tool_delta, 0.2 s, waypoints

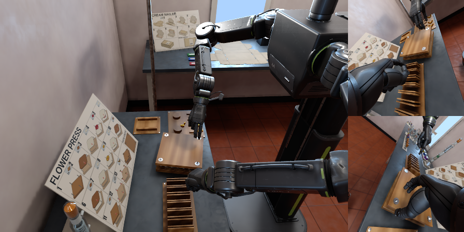R 105 644 728, 0 100 0, -30 0 -95, 52, tips 12 8 105, 20 74 106, 5 71 105, -9 34 55, -18 33 50. L 78 614 416, 0 100 0, 60 0 -80, 0, tips 28 -66 79, 24 -93 101, 4 -33 54, -8 -32 50, -18 -31 46. Base. Camera 736, 0 61 79, 100 0 0

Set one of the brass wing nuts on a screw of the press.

R497480496500500500478t500513500i500489500m500488500r500500500l500500500 L500500500t500499500i500500500m500500500r500500500l500500501 B500500500
